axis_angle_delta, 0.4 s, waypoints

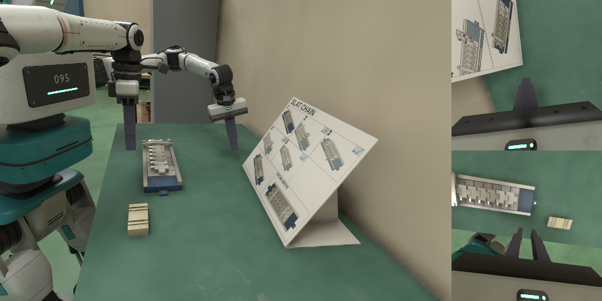R 355 -14 149, 0 0 -100, 52 -86 0, 24. L 569 312 66, 24 14 -96, -85 -45 -28, 0. Base. Camera 743 -598 418, -20 91 -37, 96 25 9

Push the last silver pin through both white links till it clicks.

right position: 0.0 0.0 0.0
left position: 4.0 1.3 -3.7; rotation: 0.40 -0.91 -0.14 3.9
base: 0.0 0.0 0.0
